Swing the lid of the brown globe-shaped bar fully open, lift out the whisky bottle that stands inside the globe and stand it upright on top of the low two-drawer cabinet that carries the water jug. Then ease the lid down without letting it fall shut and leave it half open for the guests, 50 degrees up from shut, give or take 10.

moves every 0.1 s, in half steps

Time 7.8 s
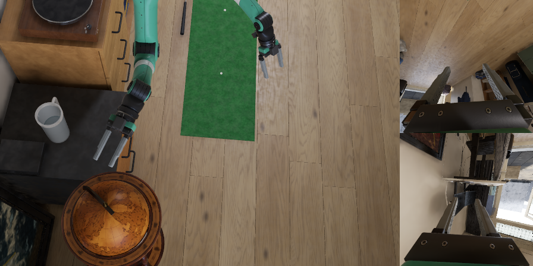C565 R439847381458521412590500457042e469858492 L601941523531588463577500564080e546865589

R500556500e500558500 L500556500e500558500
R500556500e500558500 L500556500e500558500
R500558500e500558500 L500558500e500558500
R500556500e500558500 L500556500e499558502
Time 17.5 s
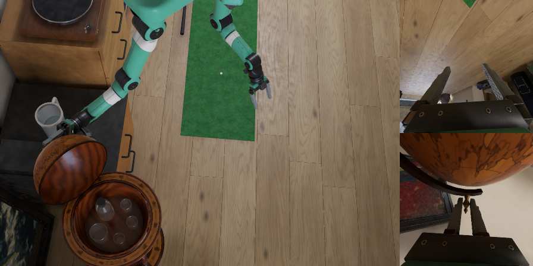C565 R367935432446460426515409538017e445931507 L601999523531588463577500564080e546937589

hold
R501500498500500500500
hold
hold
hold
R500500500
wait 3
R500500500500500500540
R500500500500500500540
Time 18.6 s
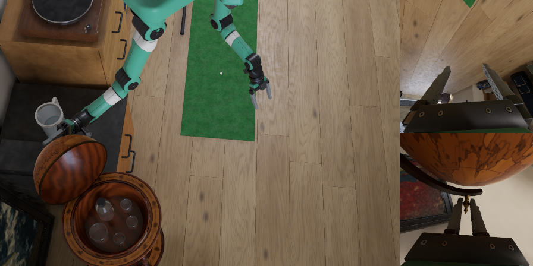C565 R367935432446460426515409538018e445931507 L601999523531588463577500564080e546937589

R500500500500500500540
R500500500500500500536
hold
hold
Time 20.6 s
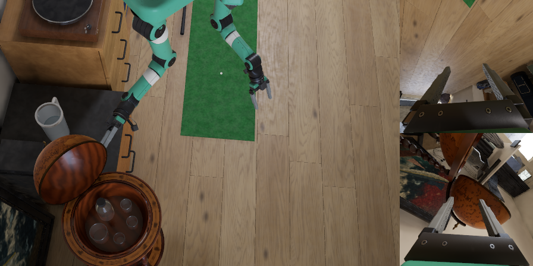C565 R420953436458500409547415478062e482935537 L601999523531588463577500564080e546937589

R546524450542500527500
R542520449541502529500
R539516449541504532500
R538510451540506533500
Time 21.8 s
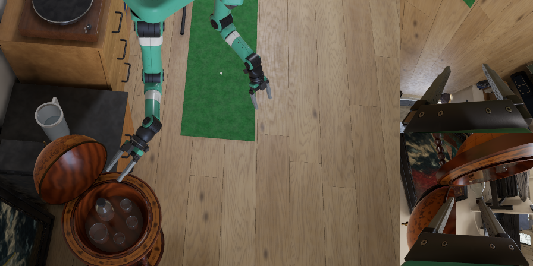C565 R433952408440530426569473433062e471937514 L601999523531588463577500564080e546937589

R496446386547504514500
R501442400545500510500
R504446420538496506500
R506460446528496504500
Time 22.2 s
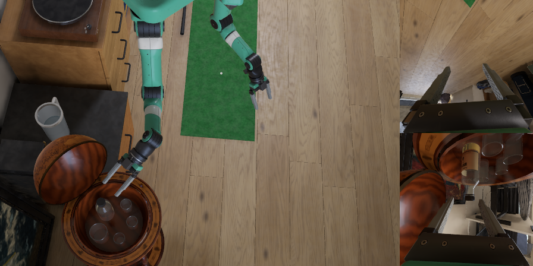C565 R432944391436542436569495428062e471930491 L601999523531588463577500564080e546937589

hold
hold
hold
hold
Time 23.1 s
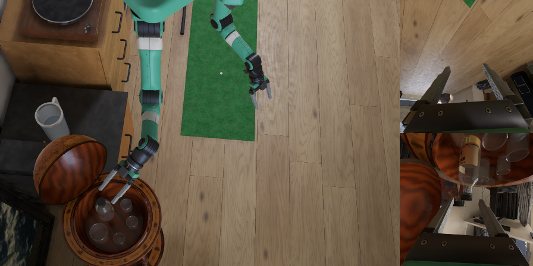C565 R428944383436546438570500428062e470924481 L601999523531588463577500564080e546937589

R453532453
R464526465
R479516479
R489508489
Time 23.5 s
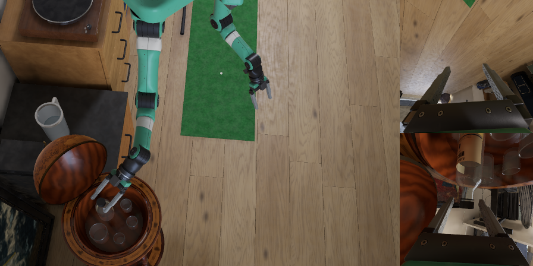C565 R421949377437546437570500429062e466920476 L601999523531588463577500564080e546937589

hold
hold
hold
hold
R501500498500500500460
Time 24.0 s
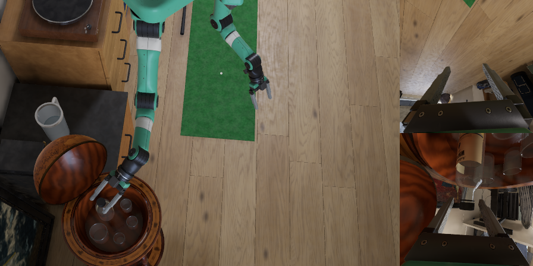C565 R421949376437546437570500429062e466920475 L601999523531588463577500564080e546937589

R500500500500500500460
R500500500500500500460
R500500500
R500500500500500500460
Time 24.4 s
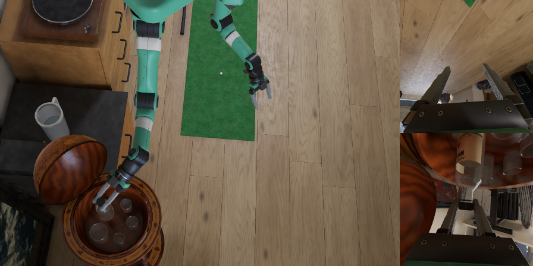C565 R421949376437546437570499429032e466920475 L601999523531588463577500564080e546937589

R500500500500500500468
hold
hold
R500490500
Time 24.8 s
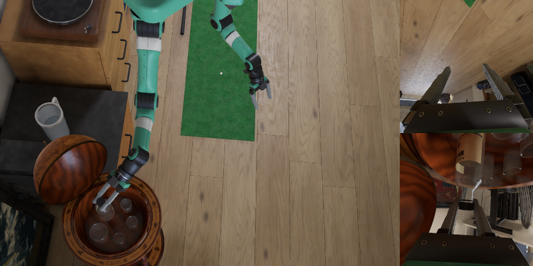C565 R421949376437546437570499429031e466920475 L601999523531588463577500564080e546937589

R500468500
R500434500
R500398497
R501370498
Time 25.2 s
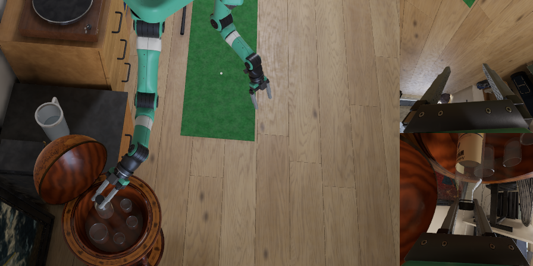C565 R421939376437547437571500429031e466920475 L601999523531588463577500564080e546937589

R502358501
R511366521499502502500
R525390552499504502500
R541424587499508502500
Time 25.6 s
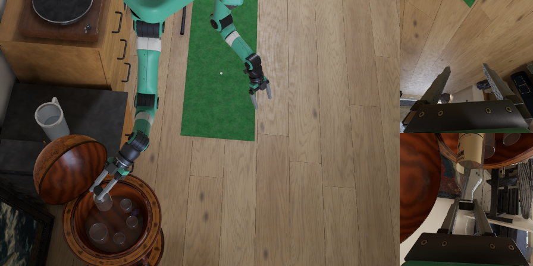C565 R423919380437546438570499429031e467917472 L601999523531588463577500564080e546937589

R554458614500510500500
R558486628500512500500
R553504634500512500500
R545516638500512500500
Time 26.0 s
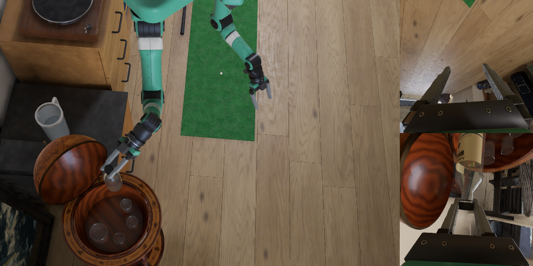C565 R432917400434546441566499425031e472924481 L601999523531588463577500564080e546937589

R537526642502512501500
R527534642502512501500
R516546641502512501500
R493560628500512500500
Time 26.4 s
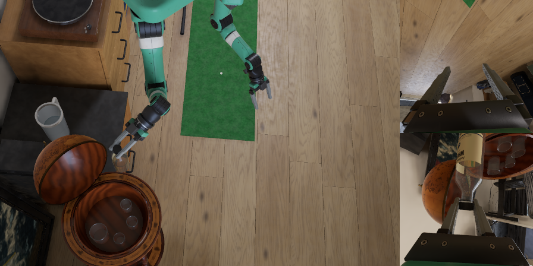C565 R437922422431546444562500422031e474933497 L601999523531588463577500564080e546937589

R464576609500510500500
R439590592500510500500
R423598577
R416602567500506500500
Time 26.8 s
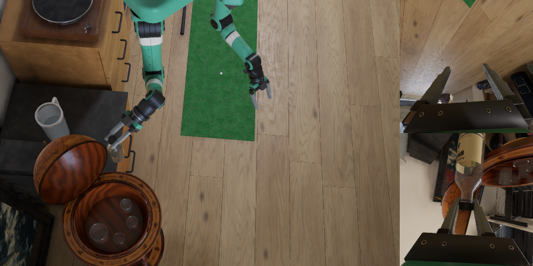C565 R428936436428546448559499419031e471937518 L601999523531588463577500564080e546937589

R413602557500504500500
R408604548500504500500
R406604541
R405606535
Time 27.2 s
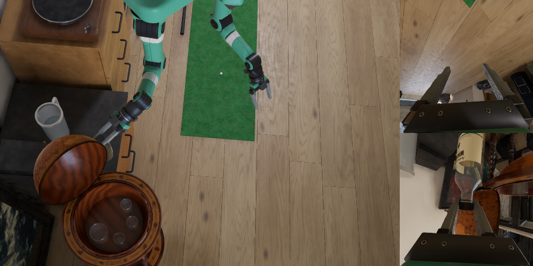C565 R414952444427546449557499418031e472937532 L601999523531588463577500564080e546937589

R407608532
R419610526500502500500
R439614521
R462608514
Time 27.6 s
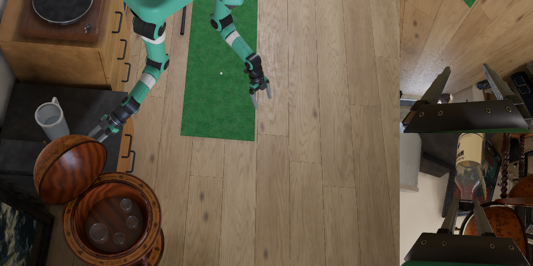C565 R401970448427546450556499417031e475937533 L601999523531588463577500564080e546937589

R482594507
R494568501
hold
hold
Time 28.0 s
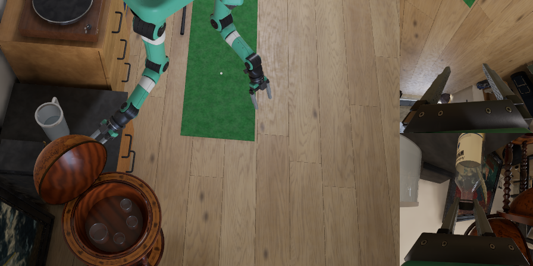C565 R400981448427546450556499417031e475937531 L601999523531588463577500564080e546937589

hold
R500500500
hold
hold
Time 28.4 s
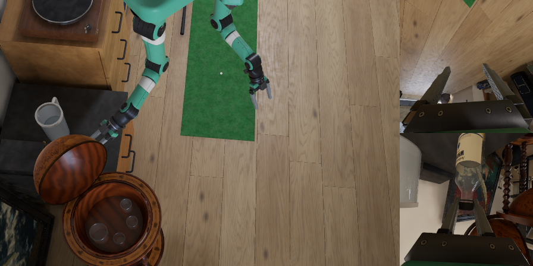C565 R400981448427546450556499417031e474937531 L601999523531588463577500564080e546937589

R500504500
R500508500
R498512499
R498512499
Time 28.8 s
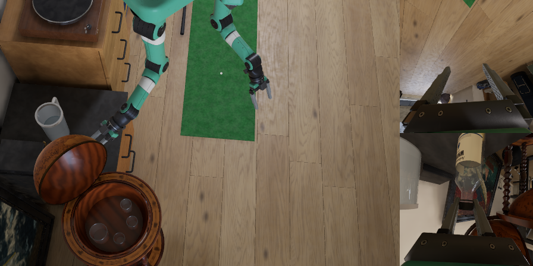C565 R400982448427546450556500417031e474937530 L601999523531588463577500564080e546937589

R498514499
R500514500
R500514500
R500498500
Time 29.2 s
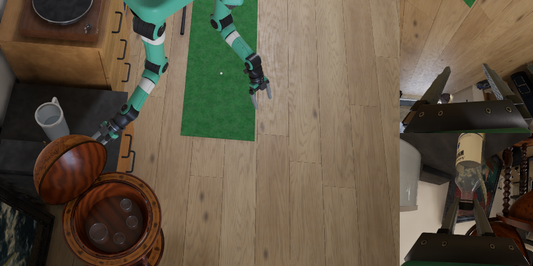C565 R400984448427546450556500417031e474937530 L601999523531588463577500564080e546937589

hold
hold
hold
hold
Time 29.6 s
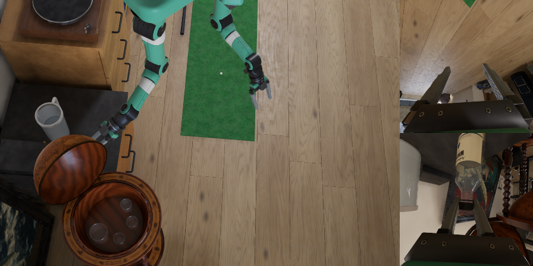C565 R400984448427546450556500417031e474937530 L601999523531588463577500564080e546937589

hold
R500498500500500500524
R500500500
hold
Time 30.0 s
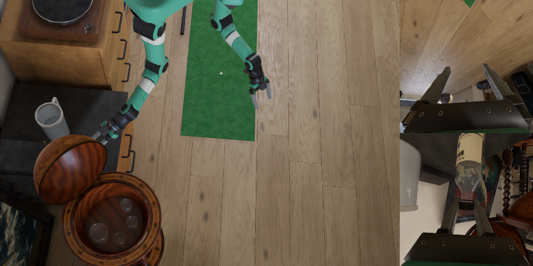C565 R400984448427546450556500417040e474937530 L601999523531588463577500564080e546937589

hold
hold
hold
hold
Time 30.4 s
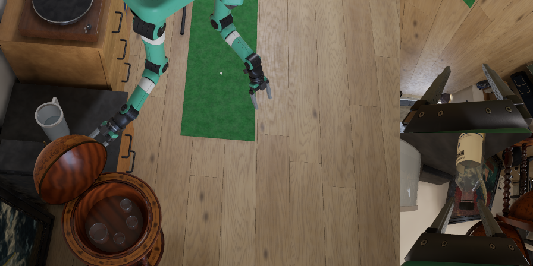C565 R400984448427546450556500417055e474937530 L601999523531588463577500564080e546937589

R512494507
R529486518
R544468531502500507500
R550450546506500515500
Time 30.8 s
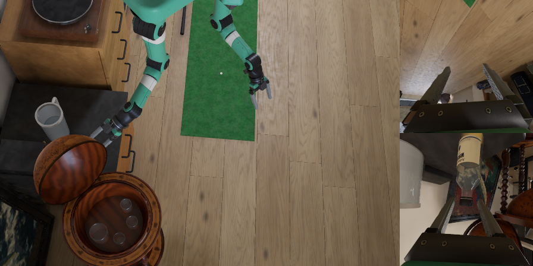C565 R404981451426545450556501417055e475936533 L601999523531588463577500564080e546937589

R533440543509500527500
R505442529511500539500
R481450508512498544500
R466456492513496548500
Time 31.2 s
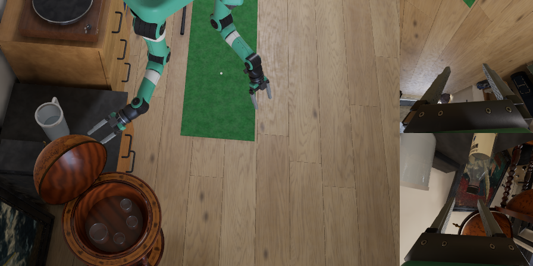C565 R405972455419534452555517418055e477935540 L601999523531588463577500564080e546937589

R463460482513496548500
R463462479515496547500
R463462479515496547500
R462460481517498546500
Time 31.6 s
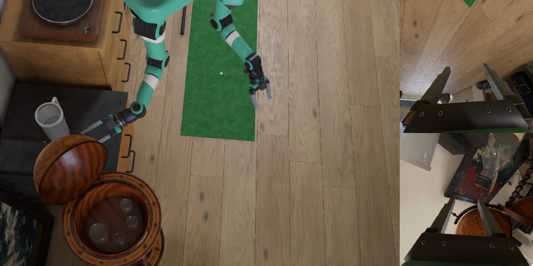C565 R399966452414516452550537422055e475936536 L601999523531588463577500564080e546937589

R461462482517498546500
R461460482517500546500
R459460481517500546500
R457458480517500546500
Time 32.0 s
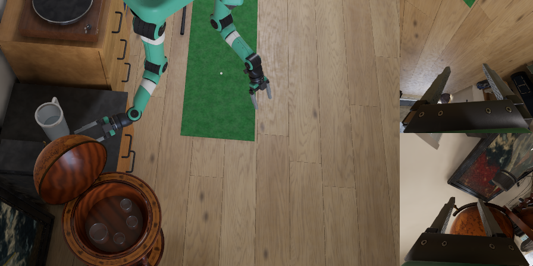C565 R393960450412499453539556426055e473937530 L601999523531588463577500564080e546937589

R455458476517502546500
R454456475517502546500
R454454475517502546500
R455454476519502545500
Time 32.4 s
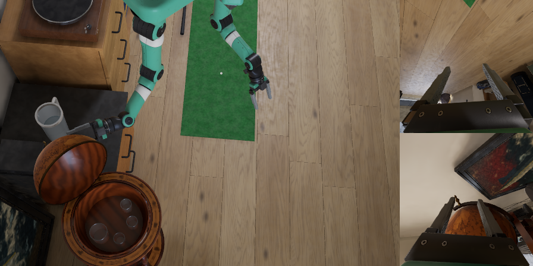C565 R386953446414481452522570432055e469937521 L601999523531588463577500564080e546937589

R459456478519502545500
R462458481520502543500
R465462483522502544500
R469464484523502543500
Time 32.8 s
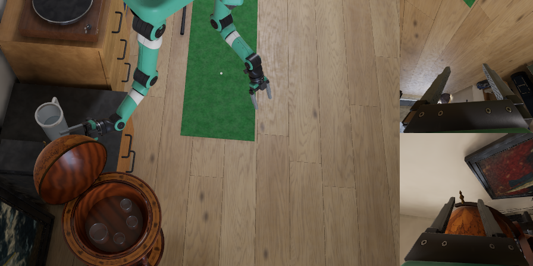C565 R380947443420467451503580441055e463936514 L601999523531588463577500564080e546937589

R472468484526500542500
R473468479526498542500
R466466472524498538500
R454460457520496533500
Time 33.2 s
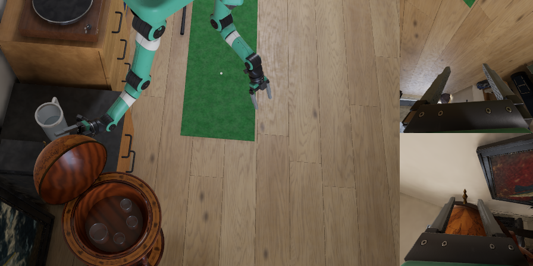C565 R375941440429457445484586452055e456934509 L601999523531588463577500564080e546937589

R448458453516496525500
R450460454
R463472466
hold
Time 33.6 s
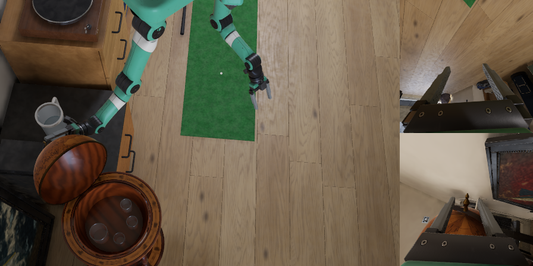C565 R367936433434454441478587457055e446930502 L601999523530588463577500564080e546937589

hold
hold
hold
R500500500500500500460
R500500500500500500460
